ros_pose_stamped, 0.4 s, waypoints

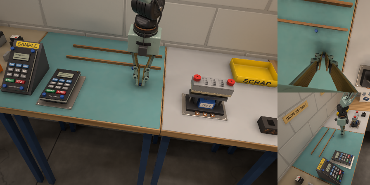R 699 -405 29, 0 0 -100, 0 -100 0, 12. Camera -35 -448 669, 71 5 -70, 13 -99 6
pose: {position: {x: 0.6990, y: -0.4051, z: 0.0286}, orientation: {x: -1.000, y: -0.002, z: 0.000, w: 0.001}}
gripper: {position: 0.0124}

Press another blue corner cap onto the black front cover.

pose: {position: {x: 0.6977, y: -0.3954, z: 0.0669}, orientation: {x: -1.000, y: -0.002, z: 0.000, w: 0.001}}
gripper: {position: 0.0004}
